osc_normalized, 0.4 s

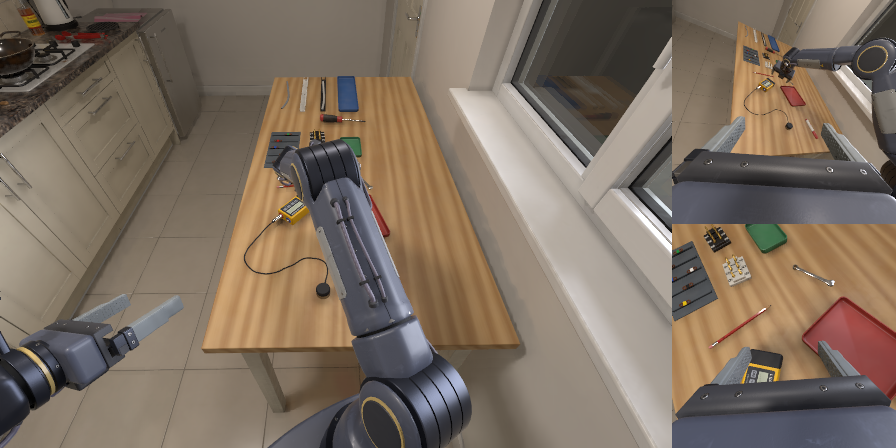R 669 -487 93, 29 -52 -81, -89 -45 -3, 96. L 391 15 328, 39 -83 -40, -75 -54 38, 110. Camera 35 -51 749, 53 -43 -73, -63 -78 0

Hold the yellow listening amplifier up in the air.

[0.176, 0.211, -0.093, -0.065, 0.025, -0.328, -0.75, 0.000, -0.001, 0.000, 0.000, 0.000, 0.000, -1.00]
